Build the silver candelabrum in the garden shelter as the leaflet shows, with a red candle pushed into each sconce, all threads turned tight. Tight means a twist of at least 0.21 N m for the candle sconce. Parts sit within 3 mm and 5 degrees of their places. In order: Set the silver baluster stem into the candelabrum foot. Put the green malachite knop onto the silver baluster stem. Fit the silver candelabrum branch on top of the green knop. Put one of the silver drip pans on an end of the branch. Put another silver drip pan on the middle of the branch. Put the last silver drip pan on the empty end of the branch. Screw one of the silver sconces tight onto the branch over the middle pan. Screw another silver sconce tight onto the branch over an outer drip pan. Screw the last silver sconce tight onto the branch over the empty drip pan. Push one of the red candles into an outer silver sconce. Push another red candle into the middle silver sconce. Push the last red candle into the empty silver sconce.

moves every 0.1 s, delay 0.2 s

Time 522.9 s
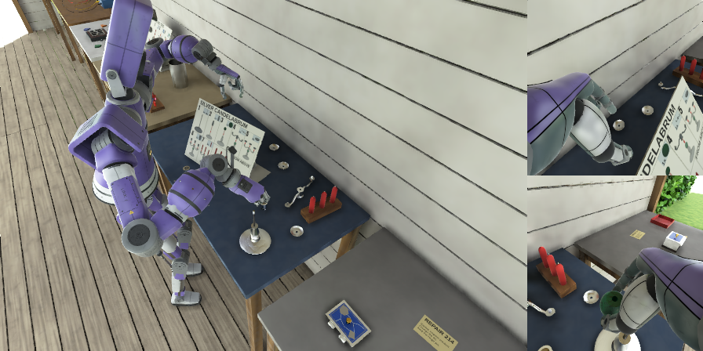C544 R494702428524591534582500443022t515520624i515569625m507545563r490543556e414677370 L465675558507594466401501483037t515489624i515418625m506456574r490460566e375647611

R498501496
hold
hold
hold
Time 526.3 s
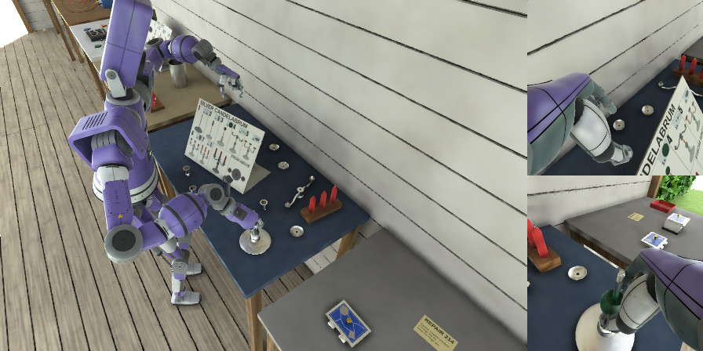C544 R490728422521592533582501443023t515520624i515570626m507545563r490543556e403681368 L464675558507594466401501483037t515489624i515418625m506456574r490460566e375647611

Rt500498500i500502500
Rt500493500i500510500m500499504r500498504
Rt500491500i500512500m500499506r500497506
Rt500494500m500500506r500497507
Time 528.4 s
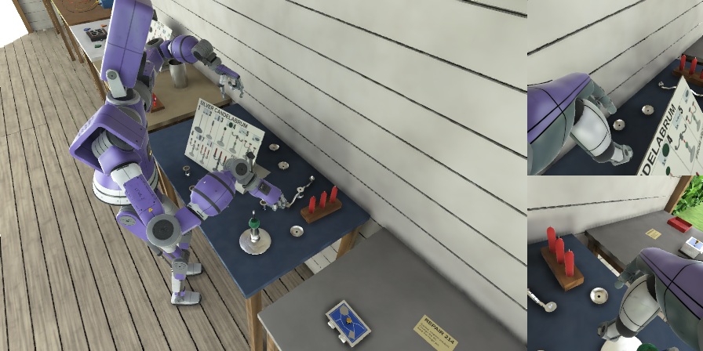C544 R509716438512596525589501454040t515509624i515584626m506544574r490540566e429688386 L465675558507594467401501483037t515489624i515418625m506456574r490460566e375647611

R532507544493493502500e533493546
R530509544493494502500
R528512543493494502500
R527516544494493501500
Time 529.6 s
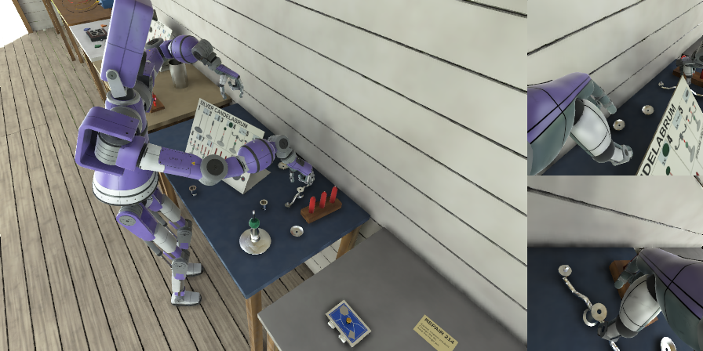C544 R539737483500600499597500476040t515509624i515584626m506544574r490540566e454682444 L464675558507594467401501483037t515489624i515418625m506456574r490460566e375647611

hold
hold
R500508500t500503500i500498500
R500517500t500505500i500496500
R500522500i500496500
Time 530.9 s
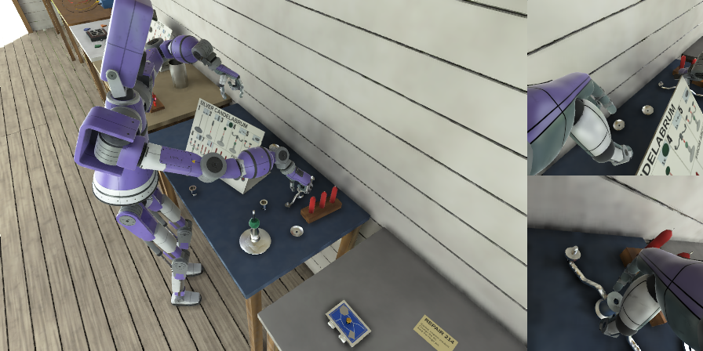C544 R539750483500600500597500476031t515515624i515579626m506544575r490540566e452685450 L464675558507594466401501483037t515489624i515418625m506456574r490460566e375647611

hold
Rt500505500i500494500
Rt500504500i500494500
Rt500504500i500494500
Rt500504500i500494500
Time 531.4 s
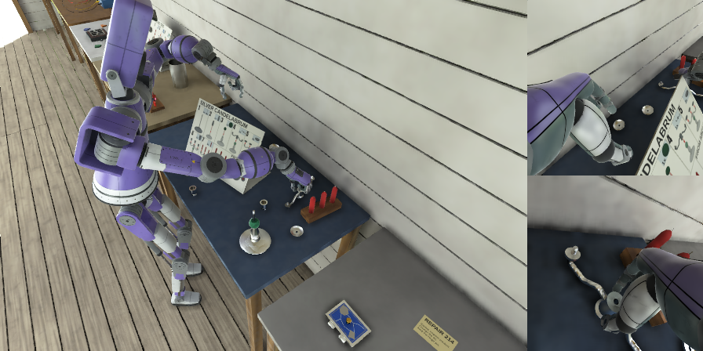C544 R539750483500600500597500476023t515520624i515573626m506544575r490540566e452685450 L464675558507594466401501483037t515489624i515418625m506456574r490460566e375647611

Rt500504500i500494500
Rt500504500i500494500
Rt499500500i500494500
Rt500504499i500495498m500500499
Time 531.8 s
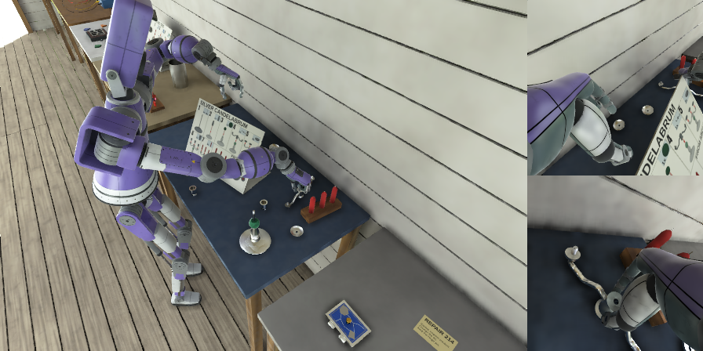C544 R539750483500600500597500476016t515524625i515566626m506544575r490540566e452685450 L464675558507594466401501483037t515489624i515418625m506456574r490460566e375647611

Rt501511497i502489496m500500497r500501498
Rt502519495i503484494r500500497
Rm500500497r500500497
Ri502484495m500500497r500500497
Rm500500497r500500497
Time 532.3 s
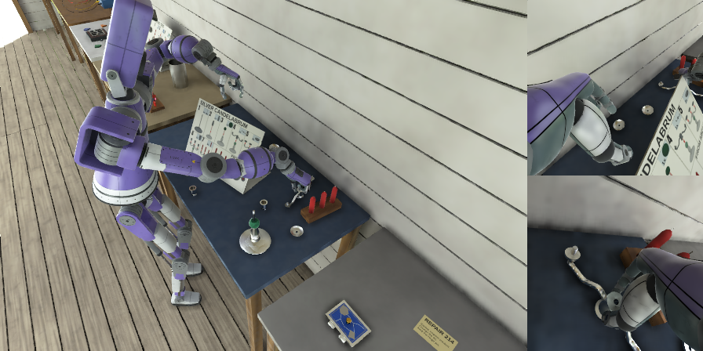C544 R539750482500600500597500476013t515525624i516564625m506544572r490540563e452685450 L465675558507594466401501483037t515489624i515418625m506456574r490460566e375647611

Rm500500497r500500497
Rm500500497r500501497
R500494500
R500483500m500500497r500501498
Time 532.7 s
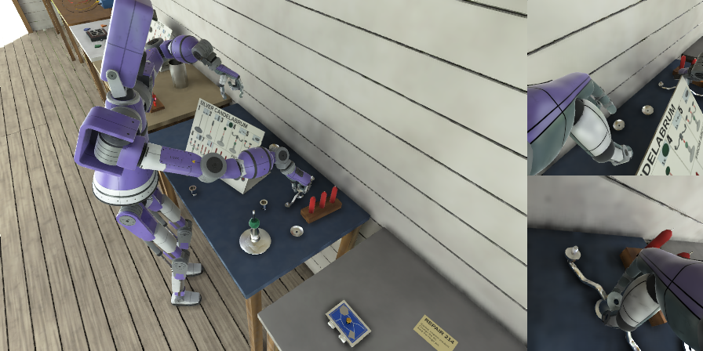C544 R539750483500600500597500476013t515526624i515564625m506544568r490540560e452685450 L465675558507594466401501483037t515489624i515418625m506456574r490460566e375647611

R499472498500497500500e505496478
R497463496500491500500m500500497r500501498
R493458491500486500500
R488457486501483501500
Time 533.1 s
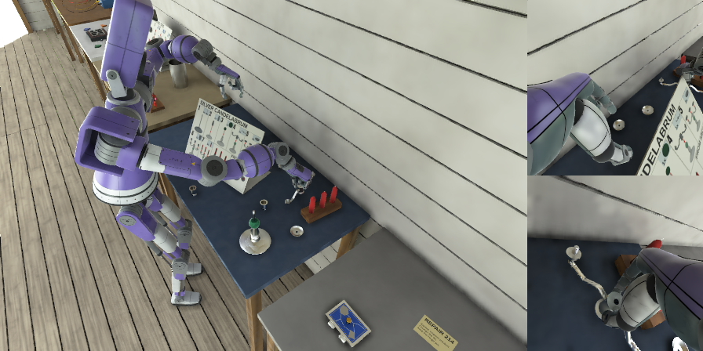C544 R539741482501600499598499480013t515526624i515564625m506544565r490542557e453684445 L465675558507594466401501483037t515489624i515418625m506456574r490460566e375647611

R484460480500481501500m500501499r500501499
R480463477500480500500
R477466473500480500500
R475470470500480501500
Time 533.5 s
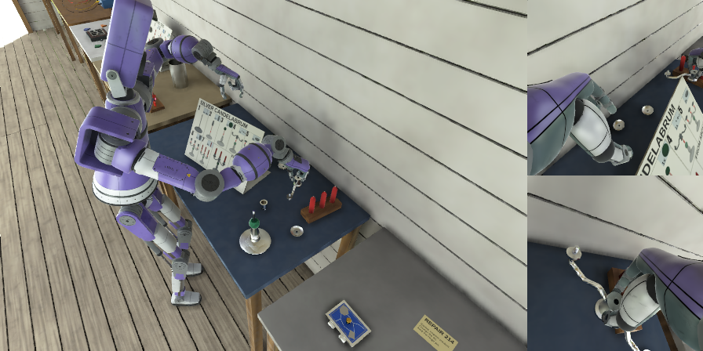C544 R533724476501600499600499505013t515526624i515564625m506545563r490543556e453683426 L465675558507594466401501483037t515489624i515418625m506456574r490460566e375647611

R474473468500480501500e486488453
R473475468500480501500
R472477466500480501500
R471480465501480501500
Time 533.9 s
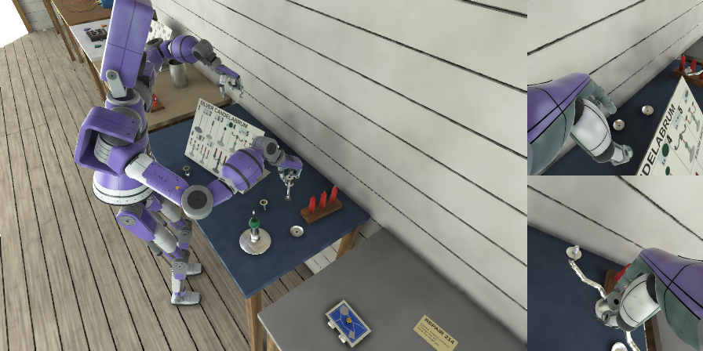C544 R522712463501600499594499534014t515526624i515564625m506545563r490543555e448680405 L465675558507594466401501483037t515489624i515418625m506456574r490460566e375647611

R471482466501481501500
R471484465500481501500
R471485464500480501500
R471487463500480501500
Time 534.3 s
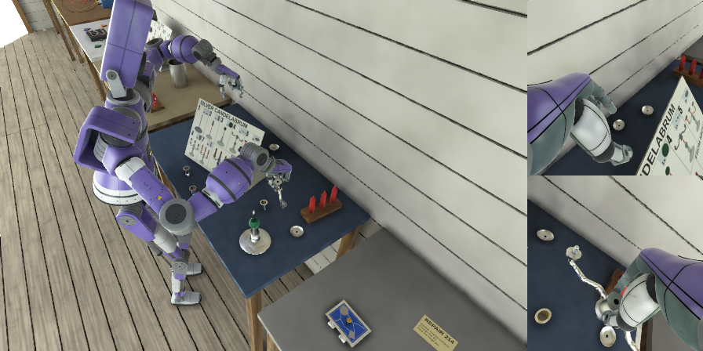C544 R510703448501600500581499559014t515526624i515564625m506545563r490543555e438676388 L465675558507594466401501483037t515489624i515418625m506456574r490460566e375647611

R470488463500480501500
R471491464501481501500
R474496469501485501500
R480502475500492500500
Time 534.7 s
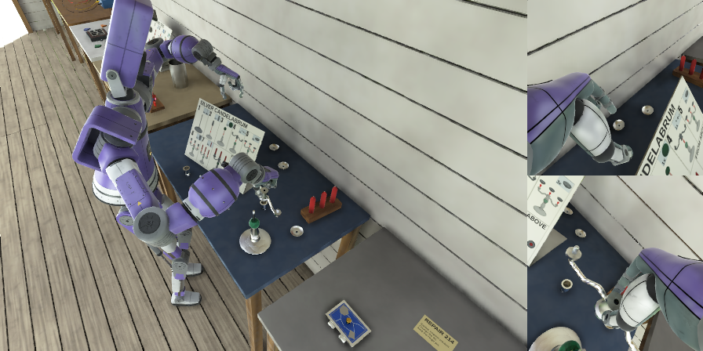C544 R497698432501600500560500580014t515526624i515564625m506545563r490543555e426670375 L465675558507594466401501483037t515489624i515418625m506456574r490460566e375647611

R487503483500496500500
R494502492
R499500498500500501500
hold
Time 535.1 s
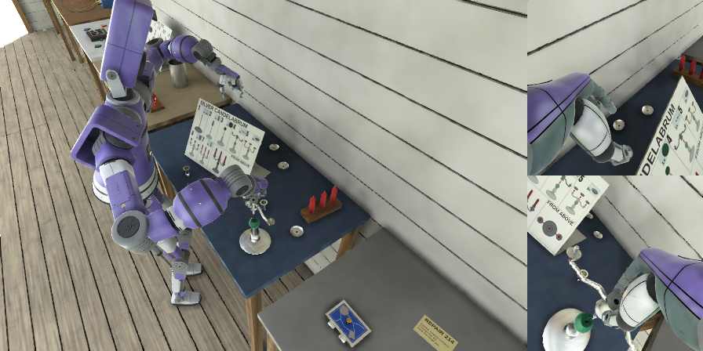C544 R490699423501600500550499586014t515526624i515564625m506545563r490543555e416666368 L464675558507594466401501483037t515489624i515418625m506456574r490460566e375647611

hold
R500500500
R500503501500498499500
R499505501
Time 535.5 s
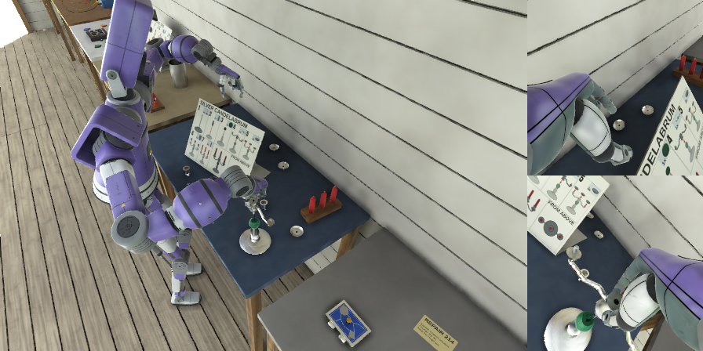C544 R490699423500600500550500586014t515526624i515564625m506545563r490543555e416666368 L465675558507594466401501483037t515489624i515418625m506456574r490460566e375647611

R499505500
R500505500
R500505500
R500505500
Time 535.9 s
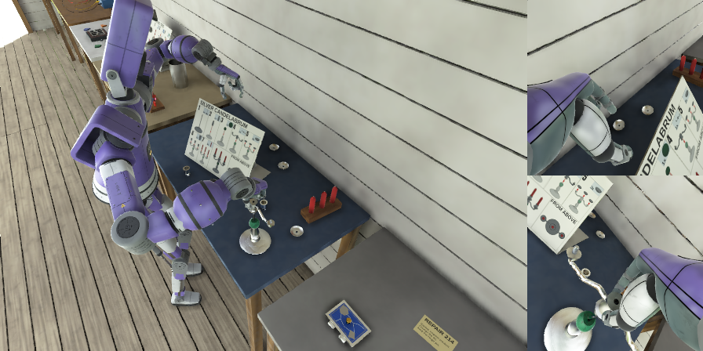C544 R490701423501600500549499587014t515526624i515564625m506545563r490543555e415667368 L465675558507594466401501483037t515489624i515418625m506456574r490460566e375647611

R500504500
R500505500
R500505500
R500504500
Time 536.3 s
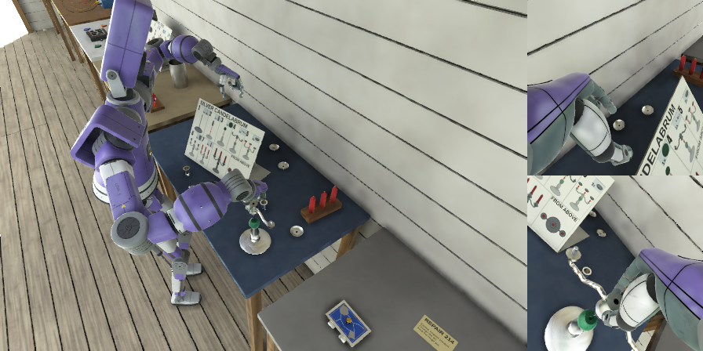C544 R490704423501600500549499587014t515526624i515564625m506545563r490543555e415667368 L465675558507594466401501483037t515489624i515418625m506456574r490460566e375647611

R500502500
hold
hold
R500506500
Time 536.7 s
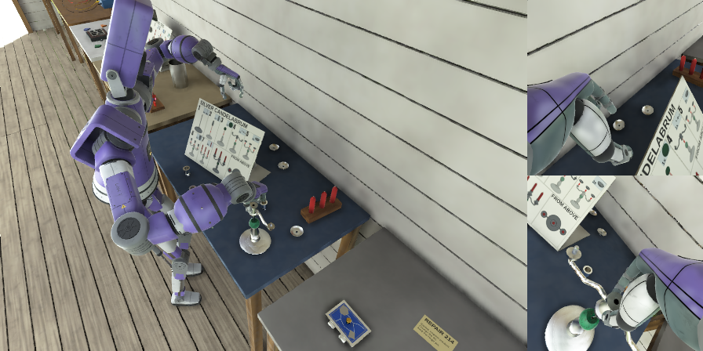C544 R490706423501600500549499587014t515526624i515564625m506545563r490543555e415668368 L465675558507594466401501483037t515489624i515418625m506456574r490460566e375647611

R500514500t500517495
R500519500
R500521500
R500516500
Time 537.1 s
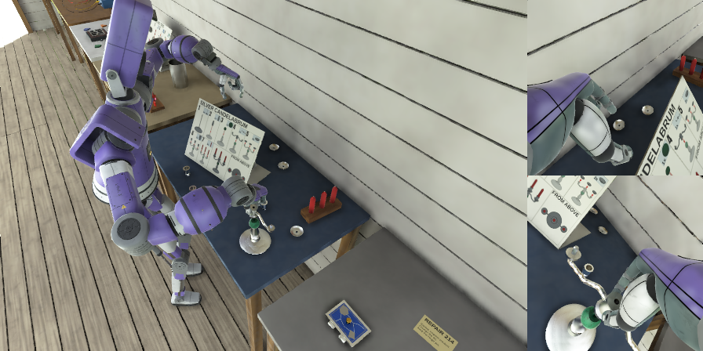C544 R490710423501600500549499587013t515526624i515564625m506545563r490543555e415669368 L464675558507594466401501483037t515489624i515418625m506456574r490460566e375647611

R500511501
R500505501
R500502500
R500500500
